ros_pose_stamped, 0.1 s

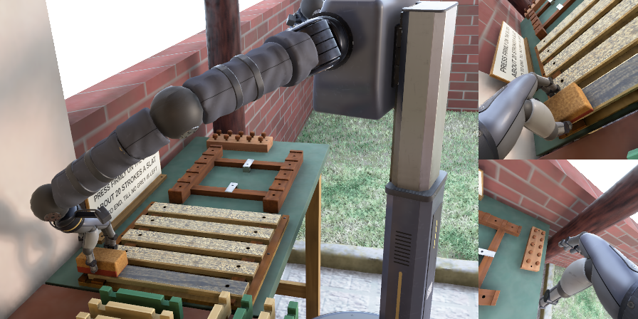R 407 -253 285, 0 0 -100, 100 0 0, 96, tips 15 -12 123, 21 106 124, 4 106 125, -13 107 122, -28 104 102. L 414 567 40, 0 0 -100, -28 96 0, 48, tips 16 -14 124, 24 -77 125, 7 -77 125, -10 -43 56, -22 -42 51. Base. Camera -423 1211 691, 52 -76 -39, -83 -55 -5
right_pose: {position: {x: 0.4072, y: -0.2531, z: 0.2848}, orientation: {x: -0.707, y: -0.707, z: -0.001, w: 0.000}}
right_gripper: {position: 0.0960}
right_thumb: {thumb_x: 0.0149, thumb_y: -0.0121, thumb_z: 0.1231}
right_index: {index_x: 0.0211, index_y: 0.1057, index_z: 0.1242}
right_middle: {middle_x: 0.0039, middle_y: 0.1063, middle_z: 0.1253}
right_ring: {ring_x: -0.0125, ring_y: 0.1067, ring_z: 0.1216}
right_little: {little_x: -0.0282, little_y: 0.1044, little_z: 0.1022}
left_pose: {position: {x: 0.4143, y: 0.5666, z: 0.0402}, orientation: {x: -0.141, y: 0.990, z: -0.001, w: 0.002}}
left_gripper: {position: 0.0478}
left_thumb: {thumb_x: 0.0160, thumb_y: -0.0141, thumb_z: 0.1240}
left_index: {index_x: 0.0241, index_y: -0.0770, index_z: 0.1252}
left_middle: {middle_x: 0.0073, middle_y: -0.0768, middle_z: 0.1246}
left_ring: {ring_x: -0.0099, ring_y: -0.0434, ring_z: 0.0557}
left_little: {little_x: -0.0219, little_y: -0.0420, little_z: 0.0508}
base: {forward: 0.0000, left: 0.0000, turn_left: 0.000}

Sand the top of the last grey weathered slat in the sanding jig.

right_pose: {position: {x: 0.4085, y: -0.2515, z: 0.2848}, orientation: {x: -0.707, y: -0.707, z: 0.000, w: 0.000}}
left_pose: {position: {x: 0.4209, y: 0.5679, z: 0.0311}, orientation: {x: -0.141, y: 0.990, z: 0.001, w: 0.001}}
left_gripper: {position: 0.0324}
left_thumb: {thumb_x: 0.0191, thumb_y: -0.0591, thumb_z: 0.1090}
left_index: {index_x: 0.0217, index_y: -0.0551, index_z: 0.1201}
left_middle: {middle_x: 0.0059, middle_y: -0.0551, middle_z: 0.1178}
left_ring: {ring_x: -0.0100, ring_y: -0.0427, ring_z: 0.0559}
left_little: {little_x: -0.0214, little_y: -0.0416, little_z: 0.0512}
base: {forward: -0.0001, left: 0.0000, turn_left: 0.000}
